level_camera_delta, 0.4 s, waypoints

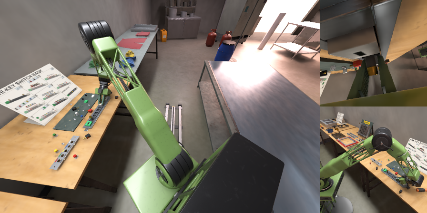R -501 655 620, -10 59 -80, 99 0 -12, 21. Base. Camera 676, 0 74 68, 100 0 0

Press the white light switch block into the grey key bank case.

R500500500500500500515 B500500500
